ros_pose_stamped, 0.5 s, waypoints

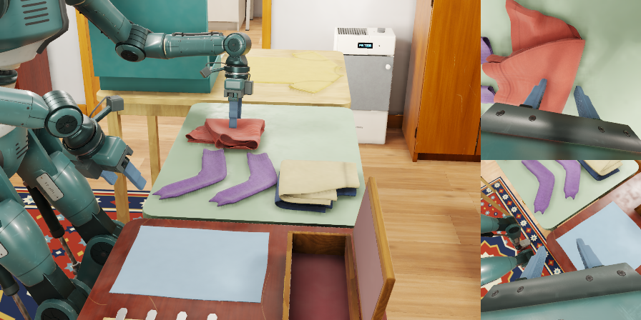R 358 -237 870, 28 51 -81, 94 -34 11, 59. L 454 344 762, 0 -21 -98, -1 98 -21, 54. Base. Camera 763 -1235 1414, -17 89 -43, 98 18 0
right_pose: {position: {x: 0.3579, y: -0.2372, z: 0.8699}, orientation: {x: -0.769, y: -0.561, z: -0.277, w: 0.130}}
right_gripper: {position: 0.0593}
left_pose: {position: {x: 0.4541, y: 0.3436, z: 0.7622}, orientation: {x: 0.005, y: -0.994, z: 0.107, w: 0.001}}
left_gripper: {position: 0.0537}
base: {forward: 0.0000, left: 0.0000, turn_left: 0.000}

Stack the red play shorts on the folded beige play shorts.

right_pose: {position: {x: 0.3579, y: -0.2373, z: 0.8698}, orientation: {x: -0.769, y: -0.561, z: -0.277, w: 0.130}}
left_pose: {position: {x: 0.4539, y: 0.3432, z: 0.7593}, orientation: {x: 0.006, y: -0.994, z: 0.107, w: 0.001}}
base: {forward: 0.0002, left: 0.0003, turn_left: 0.000}
